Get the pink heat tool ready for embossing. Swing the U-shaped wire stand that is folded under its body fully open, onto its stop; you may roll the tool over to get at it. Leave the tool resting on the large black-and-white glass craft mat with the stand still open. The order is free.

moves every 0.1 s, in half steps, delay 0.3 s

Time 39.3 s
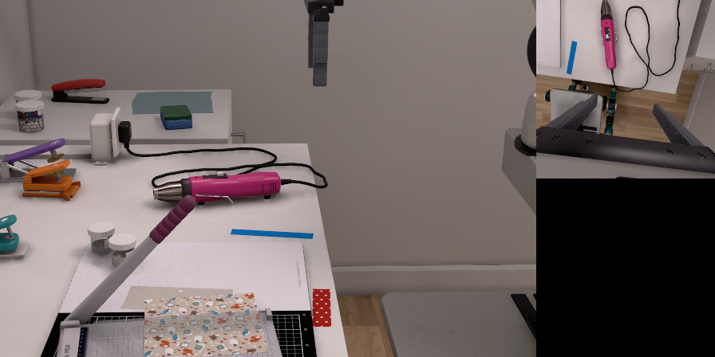C520 R523599661500600500499500600128e588489617

hold
R492504496500498497500
R480508490499496496494
R457518477500494490500
R434526466500492486492
R415536457500488483500
R408542453500486483491
R406546451502486482500
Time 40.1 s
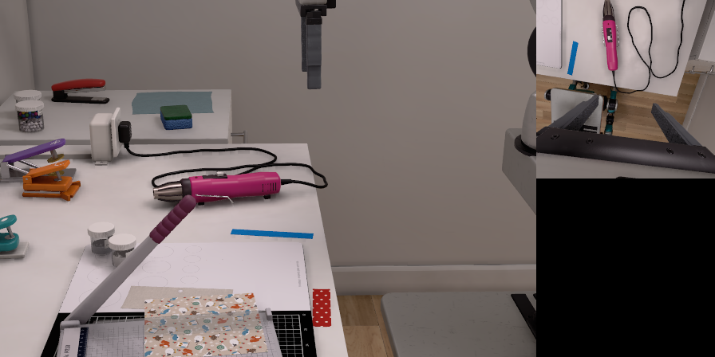C520 R519601659503600500496500600115e586491618

R406548451500486480493
R408550450500486480500
R410554453499486481500
R413560454500486483500
R415566457500486483500
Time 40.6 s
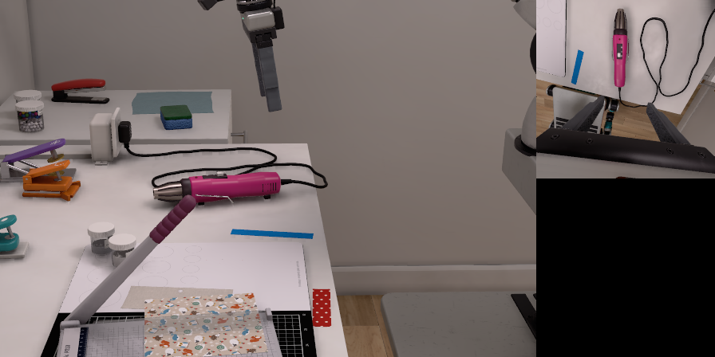C520 R499610649518598501487501599098e566504621

R422570460502486482500
R430570464502488482497
R446562472501490484497
R462548481499492488500
R479528491
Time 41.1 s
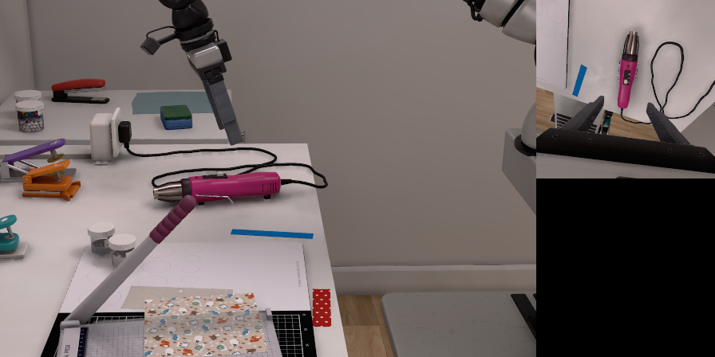C520 R481623640531595503477504597098e543528618

R489514495500496497500
hold
hold
hold
R501502502
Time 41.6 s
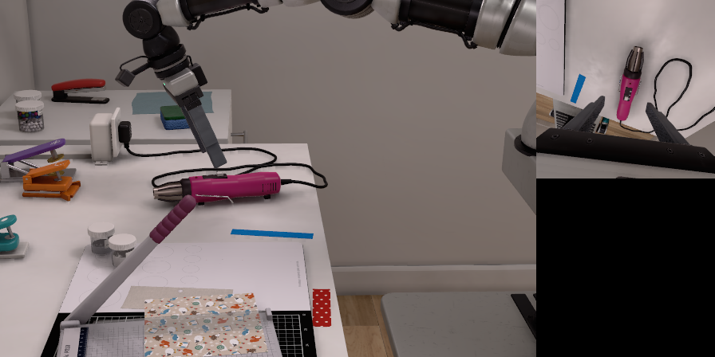C520 R475631636538592505473506596095e533550613

R501512502
R505526504
R510546503
R513562505500500500493
R512568504
R512566504500500500491
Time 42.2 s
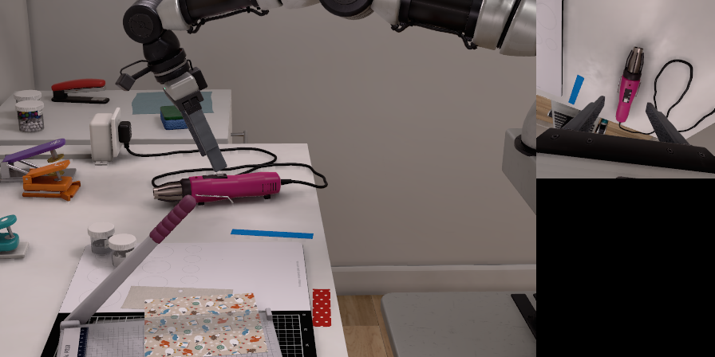C520 R475633637538593505472506596095e532551613

R510554500
R508544501
R506532501
R503522500
hold
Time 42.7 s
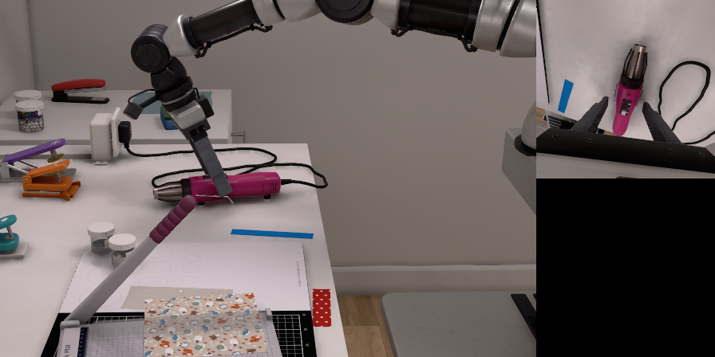C520 R478646637538592505473506596079e532553614

R500504500
R500500500
R500500500500500500460
R500498500500500500460
R500500500500500500460
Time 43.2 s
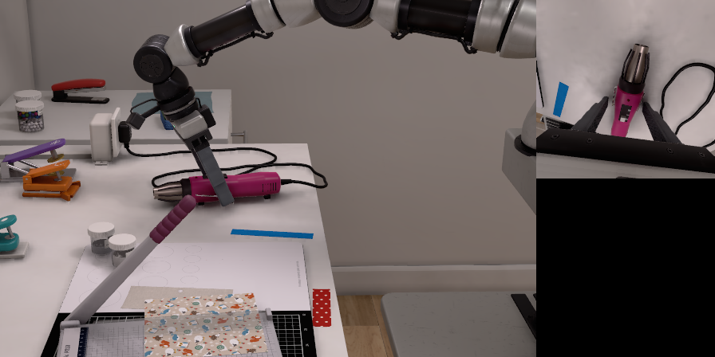C520 R478650637538592505473506596079e532555614

R500500500500500500490
R500500500500500500490
R500500500500500500490
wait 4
R503482498498500504500
R508460497499502508500
R519426496496504515500
R535402494497506520500e567346528
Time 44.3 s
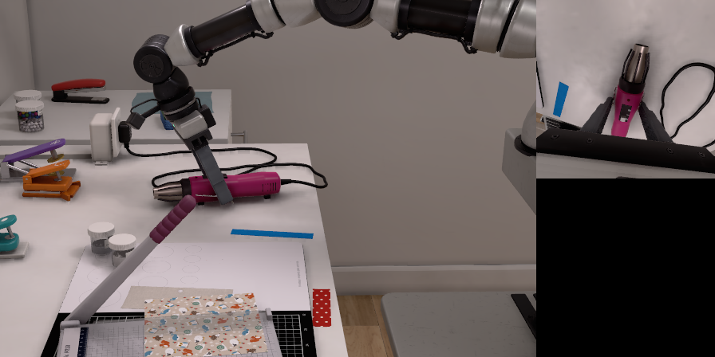C520 R478650637538592505473506596061e532555614

R556392492495508523500
R575394488494508529500
R591406487493510532500
R603420486494512533500
R610438486493514535500
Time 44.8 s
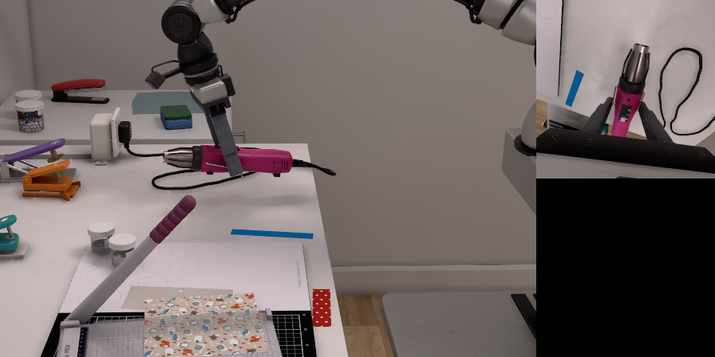C520 R485634636525597502475505597061e542530619

R612458484492516537500
R610480486493516539500
R603502486495514541500
R590530488497514541500
R575554491497512541500
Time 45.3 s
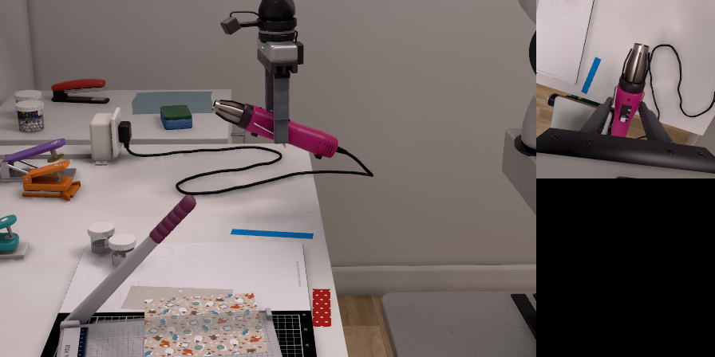C520 R506620633497600496483503599061e572498618

R550578494498508538500
R526592499500506534500
R500590500500502527500
R483580500501502522500
R474558499498500518500
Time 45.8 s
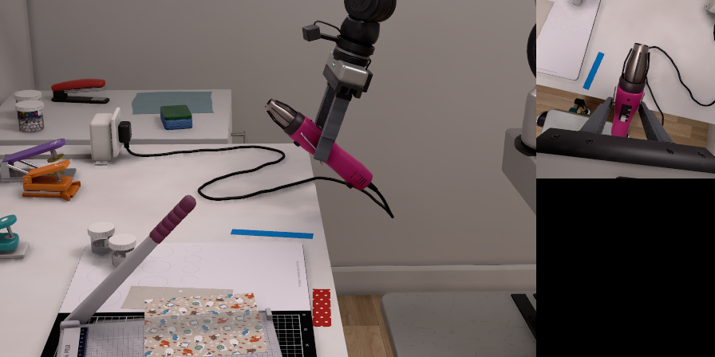C520 R522629631467594496491501600061e593489619

R472542498498500518500
R476524500499500523500
R478514501500500527500
R482508498499500533500
R479506498499500537500
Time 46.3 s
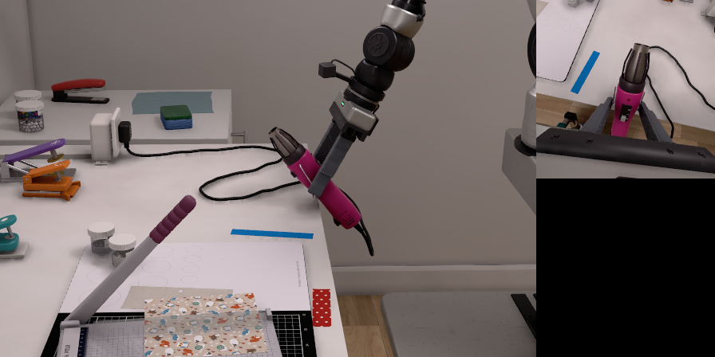C520 R518644631452588496491500600061e592502639

R477504499499500540500
R477504499499500543500
R477500499498500546500
R478500501498500546500
R480498500499500540500
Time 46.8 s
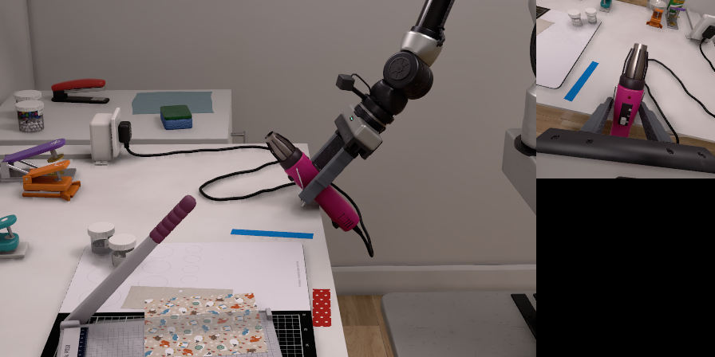C520 R514646631432573496491498600061e601517656

R486498500499502530500
R492498499498502518500
R497498500
hold
hold
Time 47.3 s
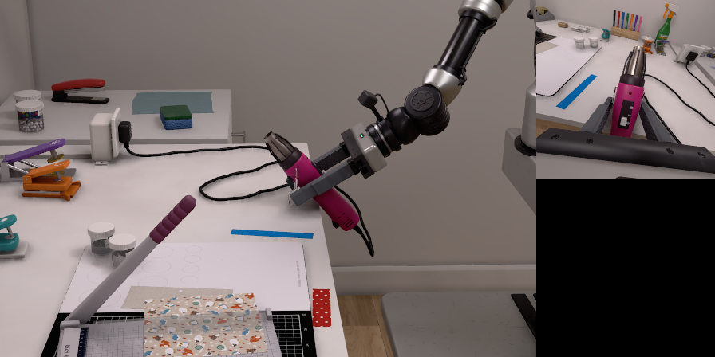C520 R510646631414551496493496600061e617543670

hold
R502488499502498499500
R503474500
R502452499
R499438498
R484430494
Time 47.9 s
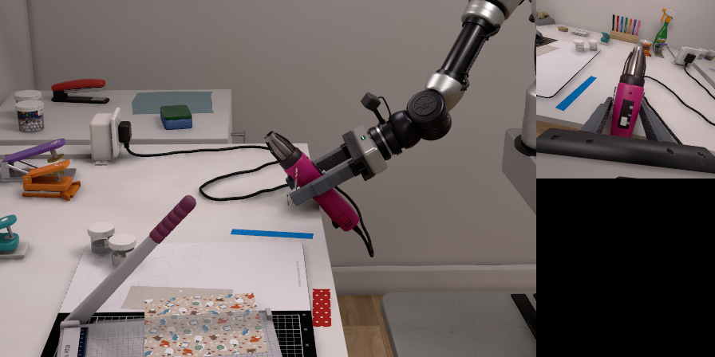C520 R510646631413550495493496600061e619546671

R469430490
R449438487
R440444484
R433452482
R432458480e444466476
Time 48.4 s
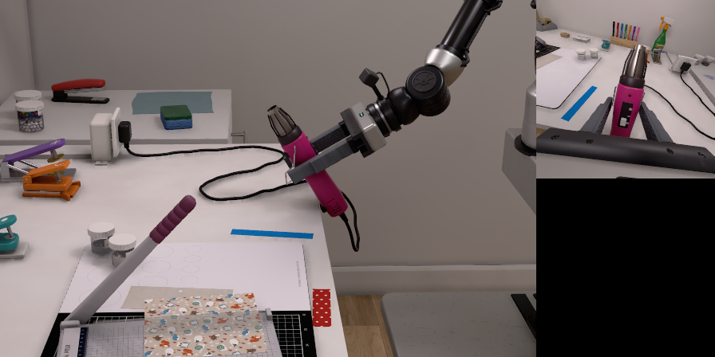C520 R508634630414550495492496600061e618532666

R437466481
R448472483
R469482490
R484490494
hold
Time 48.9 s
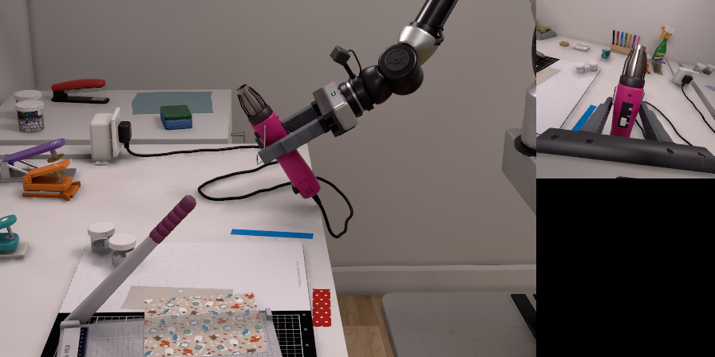C520 R494624626414550495492496600061e606523661

hold
hold
hold
R490502503
R475508503498500501500
R451518500
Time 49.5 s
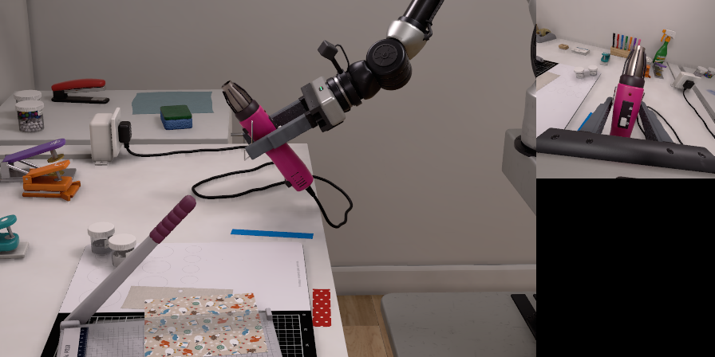C520 R490622625414550495492496600061e603521659

R434528498
R423536499500500500500
R423544499
R426546499
R430550498e436556504
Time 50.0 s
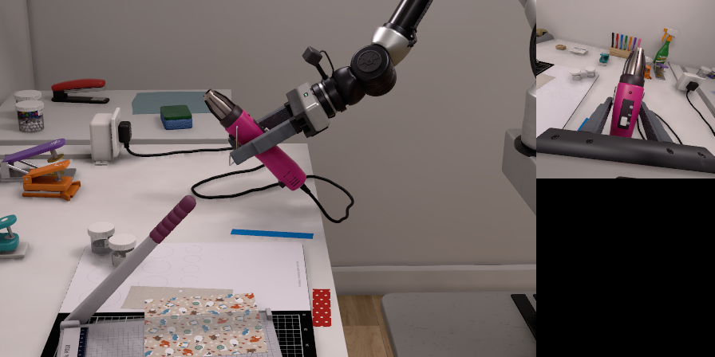C520 R482625625413550495492497600061e597525660

R436552499e441560503
R443554499e447560501
R450554499e453556499
R457554499e456554497
R466548500501500494500e457536489
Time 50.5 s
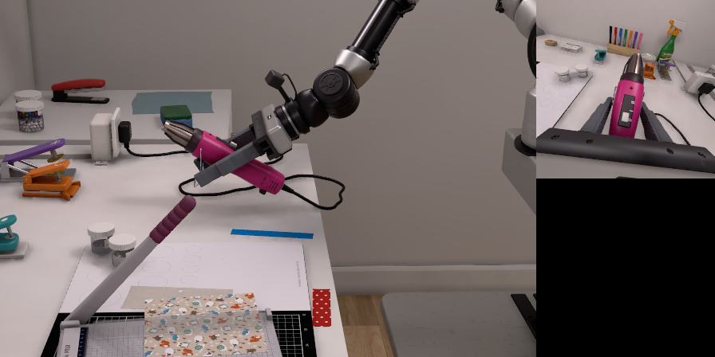C520 R467636625414550495492497600061e582535660

R473540500500500490500e459512480
R482528498501500487500e468496479
R490520500500500490513
R496510501
hold
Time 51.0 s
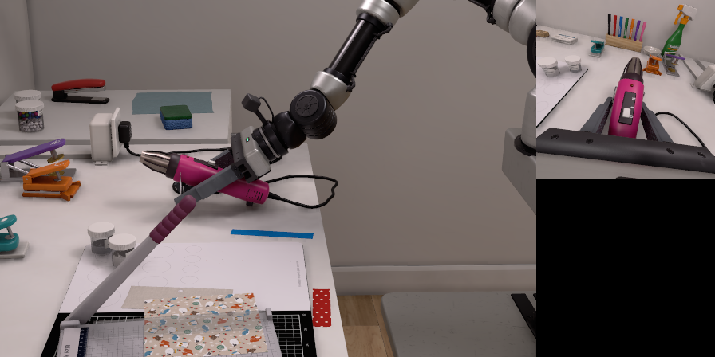C520 R458646625415553495492497600061e572545659

R500502500
R500500500500500497500
R500500500502500489500
R500496500503502480500
R502496499504502470500
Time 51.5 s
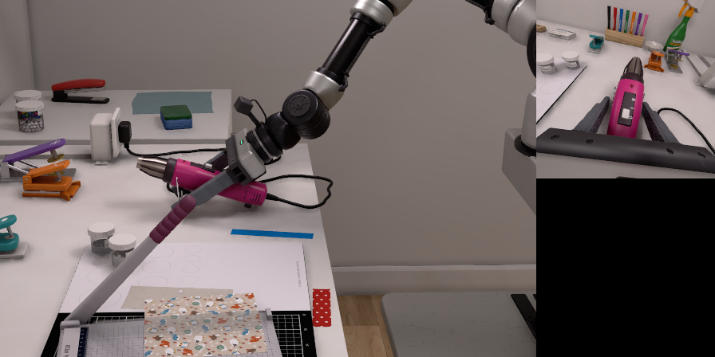C520 R457648625417556495492497600074e570544657

R502492499504502465500
R500490500505502462500
R500488500505502462500
R500488500506502464500
R500488500506502464500
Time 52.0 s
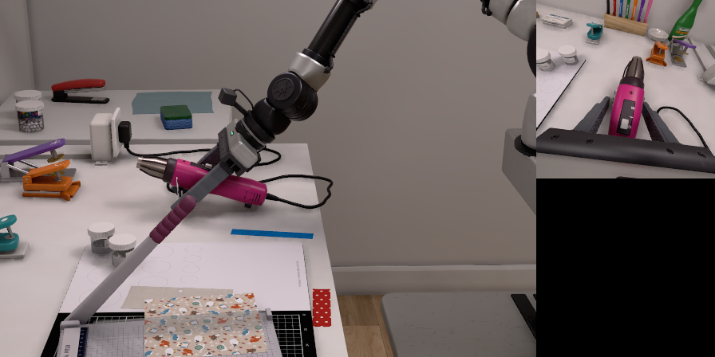C520 R458648625428569497492496600074e563532647

R499488498505502472500
R497490500505502479500
hold
R500500500501500494500
hold
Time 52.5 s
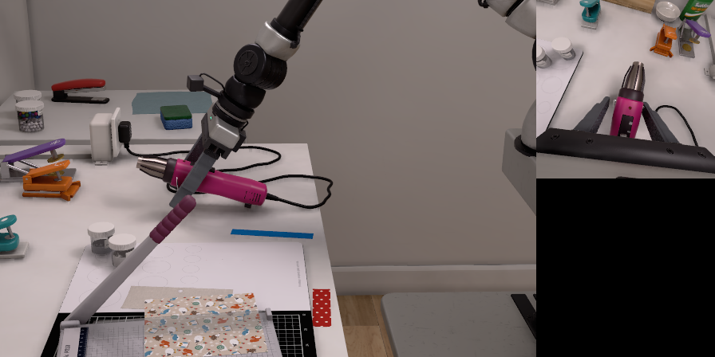C520 R458645625447585500492495600074e552518621

R500500500499500498460
R500500500500500500460
R500500500500500500460
R500500500500500500490
R500502500501500502490
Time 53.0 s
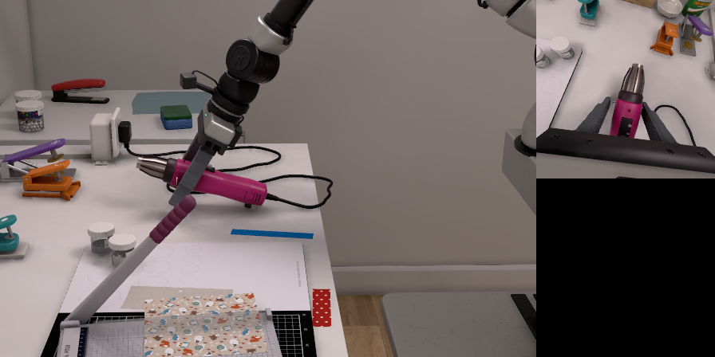C520 R457645625450587500492495600061e550517615

R498500501500500507490
R494500499500500514500
R487500499500500527500
R480500500501500536500
R474502501500500544500
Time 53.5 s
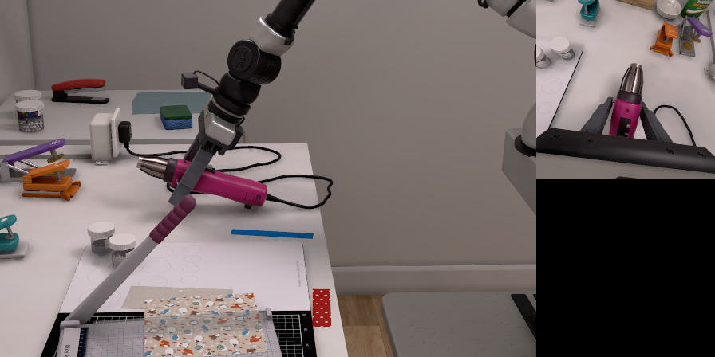C520 R457645625448586500492495600060e550517616

R470502499498500546500e547594638
R470502499499500543500e543602622
R473502500499500537500e536596595
R480500502501500529500
R487500502500500520500
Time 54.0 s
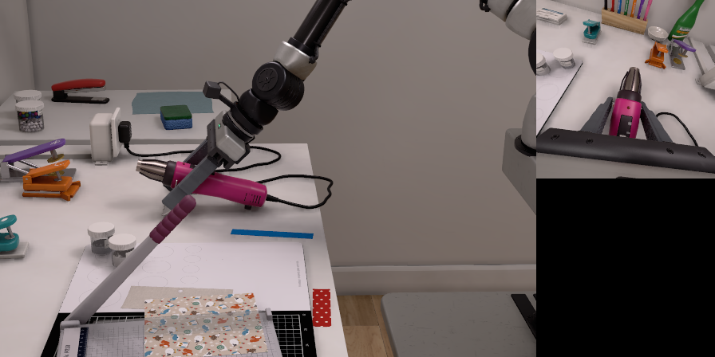C520 R454645625428569500493493600060e558526637

hold
hold
hold
hold
R499502498501500502518
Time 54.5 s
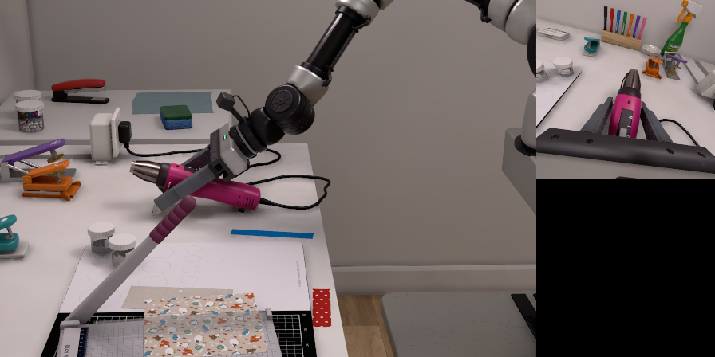C520 R450645625417556500494492600060e563541651

hold
hold
hold
hold
hold
R501500502499502498500
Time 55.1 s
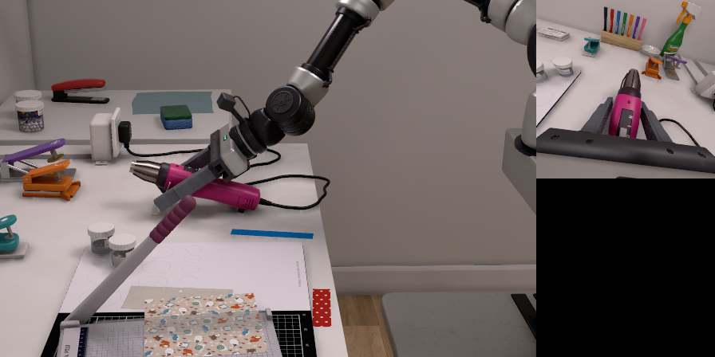C520 R450645625417556500494492600063e563541651

R511500502499502488500
R523498501498502477500
R534496500497504465500
R540494501495504459500
R543494501496506456500
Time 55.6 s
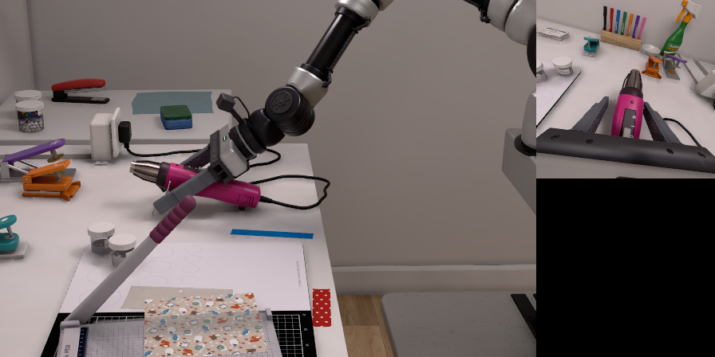C520 R450646625418557500495492600078e563540651

R543492501496506456500
R542492500496506456500
R537490501495506459500
R530490501496506466500
R521492502498504477500
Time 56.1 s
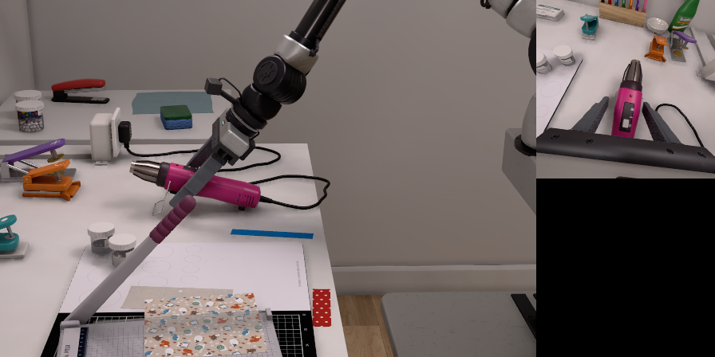C520 R459645625437577500496496600078e557521632

R514496502500502486500
hold
hold
R500500500500500500460
R500500500500500500460
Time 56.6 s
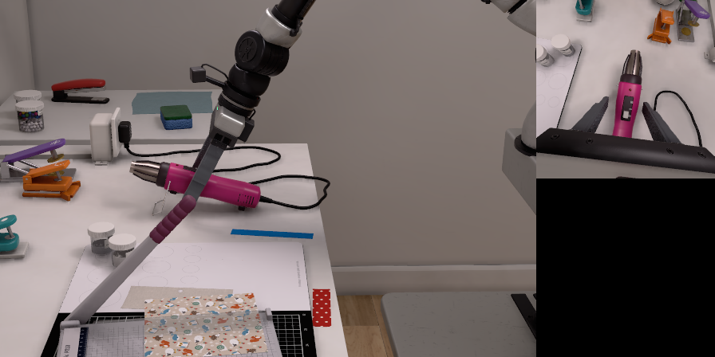C520 R465643625455589500499500600078e551512612

R500500500500500500460
R500500500500500500460
R500500500500500500490
R500500500500500500490
R500500500500500500490
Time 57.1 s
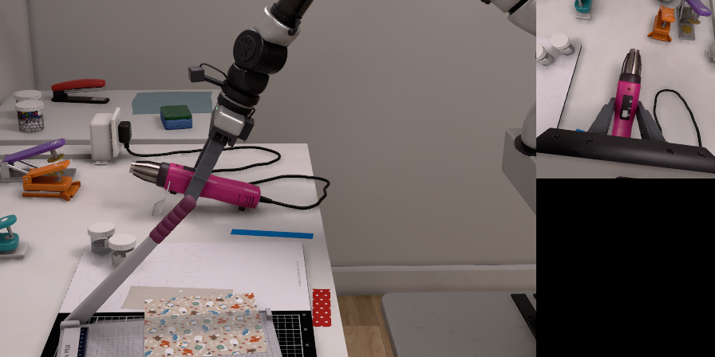C520 R465643625456590500499500600046e551512611

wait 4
R503484490502498499500
R507468475
R513454442500494500500
R518450411500492500500
R524458385500488500500
R527468373500488500500
R529480369500486500500
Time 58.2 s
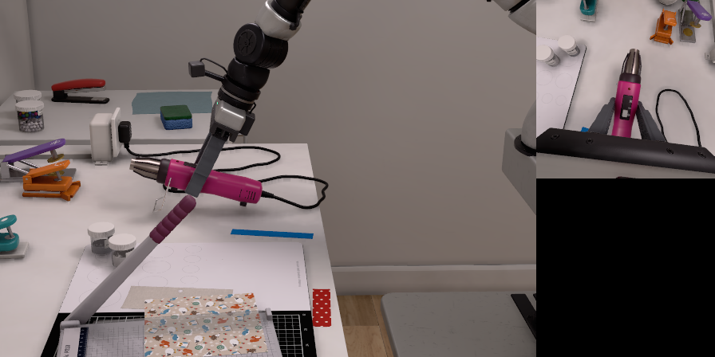C520 R466640622457590500498499600046e553509607

R530488366500486500500
R530496366500486500500
R530504366499486498500
R529514369499488498500
R529524371499488498500
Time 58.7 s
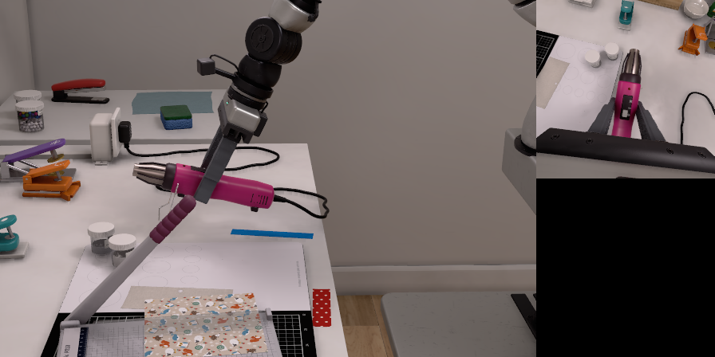C520 R471633596456590496489499599046e557501594

R523532395500490500500
R519538423500492500500
R510534456
R505524477
hold
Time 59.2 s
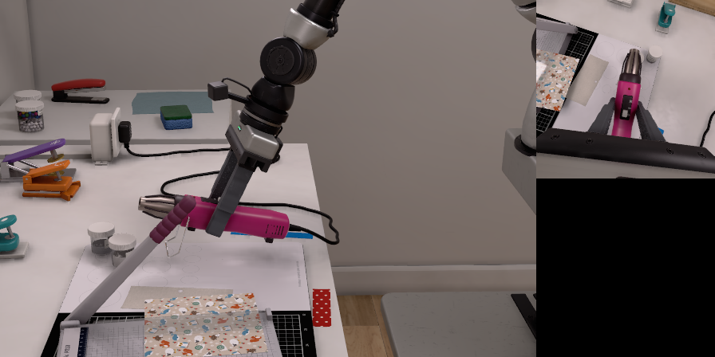C520 R477637568457590492480499598046e557500580

hold
hold
R501500502500500500540
R501500502500500500540
R501500502500500500540
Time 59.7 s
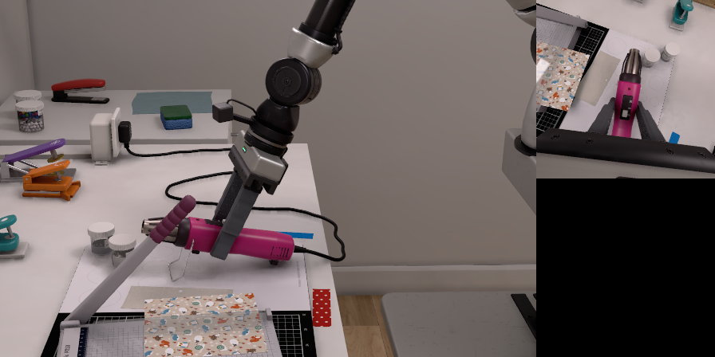C520 R478642562458590491478499598046e554503578

R500502500500500500524
hold
hold
R500496500500500500515
R501484502500500497500
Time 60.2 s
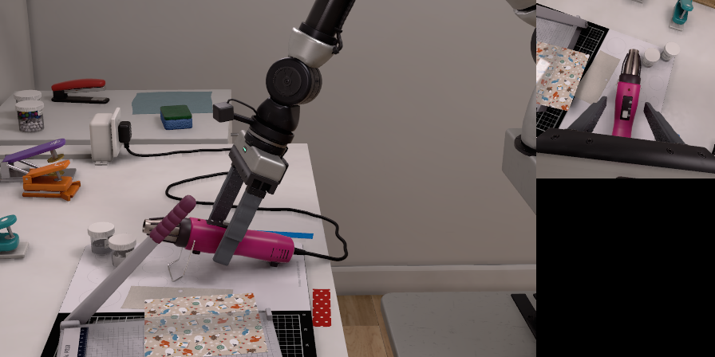C520 R478642563457590491478500598090e554503578

R504464502501500492500
R510436503502500486500e549468441
R518410502505500479500e565460429
R528398505505500477500e571460437
R535400507507500475500
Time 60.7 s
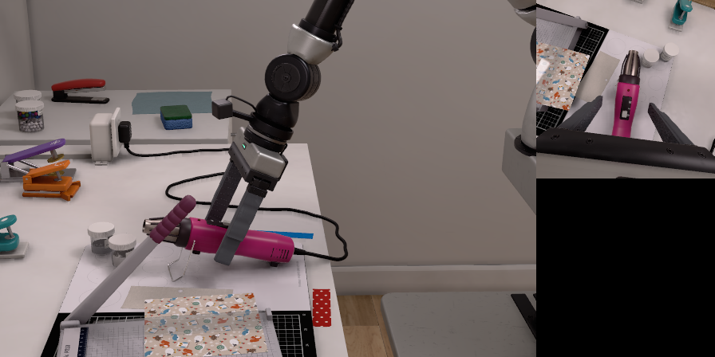C520 R479640563459591491478500598105e556502576

R534424510505500479500
R527448507504500485500
R516474506
hold
hold
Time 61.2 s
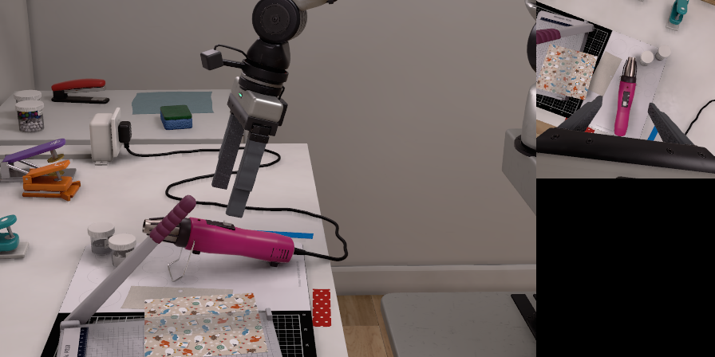C520 R484621564473596494477500597105e569494566

hold
hold
hold
hold
hold
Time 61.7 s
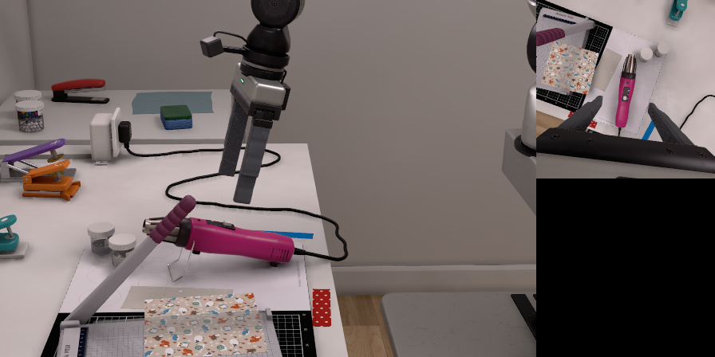C520 R486617565476597495478500597105e571493565

hold
hold
hold
hold
hold
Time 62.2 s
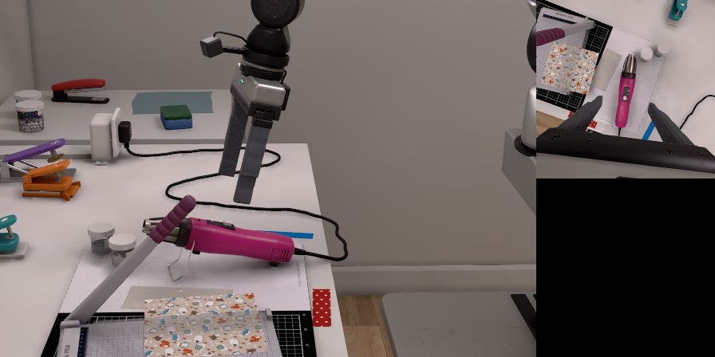C520 R486618564476597495478500597105e571493565

done
